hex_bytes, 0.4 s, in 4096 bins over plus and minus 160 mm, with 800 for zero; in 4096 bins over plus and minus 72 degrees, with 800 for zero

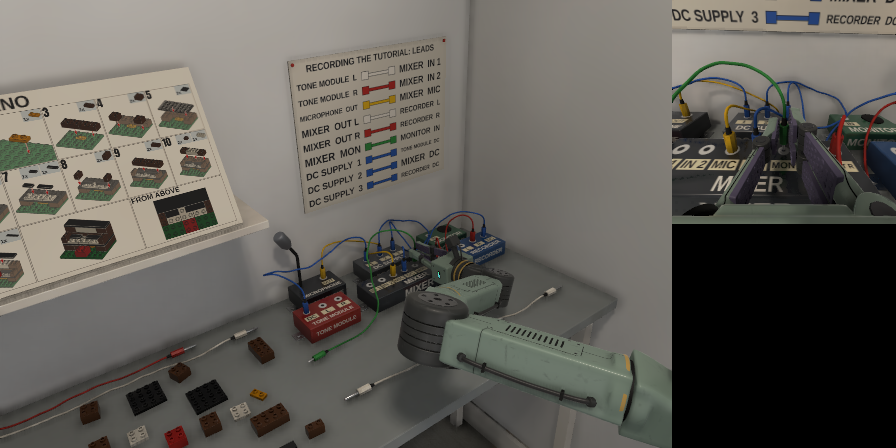R 162 621 1088, -53 9 84, 84 -2 54, 11. Base. Camera 706, -3 43 90, 100 8 0

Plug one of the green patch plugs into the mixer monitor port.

78B7FD805800800800F30800800800
